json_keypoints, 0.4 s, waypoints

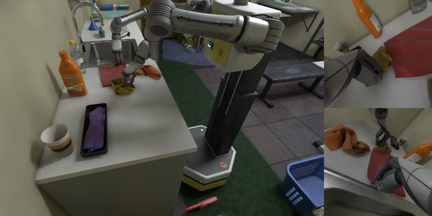R 597 -440 945, 0 2 -100, 20 98 2, 0, tips 18 47 133, 25 60 135, 6 58 135, -11 54 132. L 569 -155 929, 2 1 -100, -93 -35 -2, 0, tips 18 -46 132, 24 -62 134, 6 -62 134, -11 -60 131. Base. Camera 641 734 1505, -23 -72 -66, -96 28 3
{"right": {"points": [597.1, -441.9, 1065.3, 595.2, -449.9, 945.1, 599.2, -430.3, 945.4], "thumb": [18.1, 47.4, 132.9], "index": [25.1, 59.7, 135.3], "middle": [6.4, 58.5, 134.6], "ring": [-11.5, 54.2, 131.6]}, "left": {"points": [566.4, -156.0, 1049.2, 559.3, -158.5, 929.0, 578.0, -151.4, 929.5], "thumb": [18.1, -46.3, 131.6], "index": [24.2, -61.5, 133.6], "middle": [6.4, -62.3, 133.7], "ring": [-10.9, -59.7, 131.5]}, "base": [0.0, 0.0, 0.000]}

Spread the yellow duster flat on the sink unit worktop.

{"right": {"points": [597.5, -442.1, 1065.1, 595.5, -450.1, 945.0, 599.5, -430.5, 945.3], "thumb": [19.1, 59.4, 127.9], "index": [22.7, 50.7, 132.0], "middle": [6.2, 55.8, 133.1]}, "left": {"points": [562.5, -154.5, 1053.2, 554.7, -156.7, 933.0, 573.6, -150.2, 933.3], "thumb": [18.0, -54.6, 128.6], "index": [23.5, -54.9, 132.0], "middle": [6.4, -59.3, 133.3], "ring": [-10.9, -59.1, 131.5]}, "base": [0.2, 0.1, 0.000]}
